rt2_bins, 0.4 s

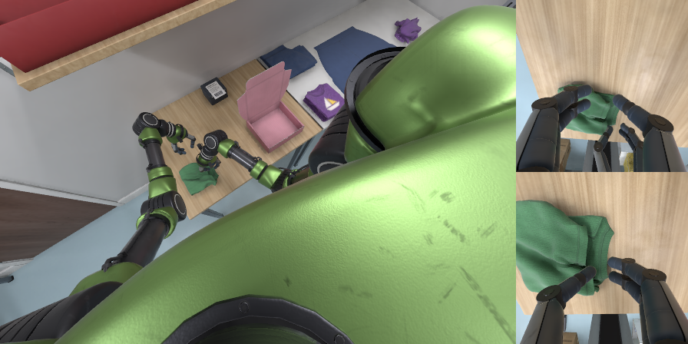R 463 1 859, 5 5 -100, 3 -100 -5, 17, tips 0 -17 145, 12 17 147, -12 16 146. L 597 49 910, -11 3 -99, -1 -100 -3, 30, tips 0 24 145, 12 -23 147, -12 -23 147. Base. Camera 77 -29 1700, 26 -18 -95, -56 -83 0

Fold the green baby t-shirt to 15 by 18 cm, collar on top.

0 130 130 109 128 128 128 220 128 128 128 128 128 128 128 128 128 135 125 129 129 132 120 194 128 128 128 128 128 128 128 128 128 128 128 128
